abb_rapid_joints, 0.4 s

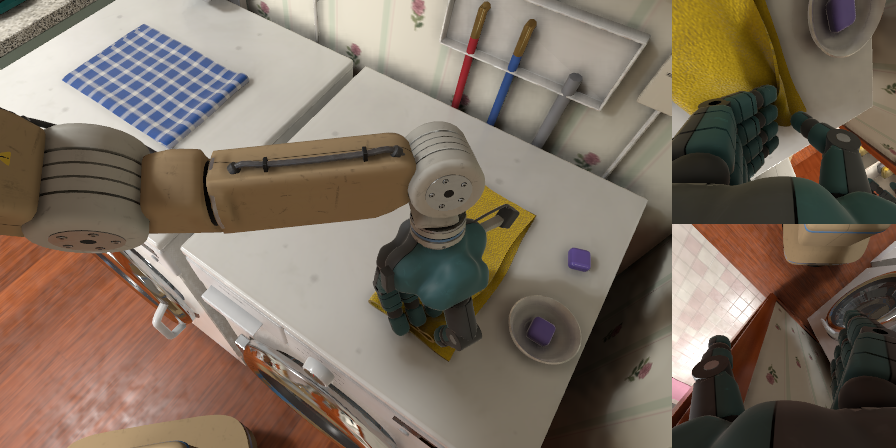R joints 8 3 106 3 -114 -87, 418 -242 907, 0 0 -100, 0 100 0, 156, tips 0 -96 181, 43 93 184, 14 93 184, -14 93 184, -43 93 184. L joints 38 12 57 28 -86 113, 631 204 891, 9 -26 -96, 31 -91 28, 18, tips 0 24 180, 43 -20 184, 14 -20 184, -14 -20 184, -43 -20 184. Torso joints 673. Camera 464 22 1492, 8 51 -86, 99 -16 0
T_ROB_R: MoveAbsJ [8.1,2.9,106.4,3.2,-113.9,-86.7], vmax, fine, tool0;
T_ROB_R: g_MoveTo 156.4;
T_ROB_R: Set_thumb [0.0,-95.8,180.6];
T_ROB_R: Set_index [42.7,92.9,183.7];
T_ROB_R: Set_middle [14.2,92.9,183.7];
T_ROB_R: Set_ring [-14.2,92.9,183.7];
T_ROB_R: Set_little [-42.7,92.9,183.7];
T_ROB_L: MoveAbsJ [37.7,12.1,56.5,27.9,-86.4,112.7], vmax, fine, tool0;
T_ROB_L: g_MoveTo 18.3;
T_ROB_L: Set_thumb [0.0,23.8,180.5];
T_ROB_L: Set_index [42.7,-20.3,183.7];
T_ROB_L: Set_middle [14.2,-20.3,183.7];
T_ROB_L: Set_ring [-14.2,-20.3,183.7];
T_ROB_L: Set_little [-42.7,-20.3,183.7];
Set_torso [673.2];

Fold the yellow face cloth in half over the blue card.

T_ROB_R: MoveAbsJ [8.1,2.9,106.5,3.3,-113.9,-86.7], vmax, fine, tool0;
T_ROB_L: MoveAbsJ [41.0,8.2,52.2,24.7,-84.2,114.6], vmax, fine, tool0;
T_ROB_L: g_MoveTo 7.3;
T_ROB_L: Set_thumb [0.0,21.7,179.3];
T_ROB_L: Set_index [42.7,-20.0,183.0];
T_ROB_L: Set_middle [14.2,-20.0,183.0];
T_ROB_L: Set_ring [-14.2,-20.0,183.0];
T_ROB_L: Set_little [-42.7,-20.0,183.0];
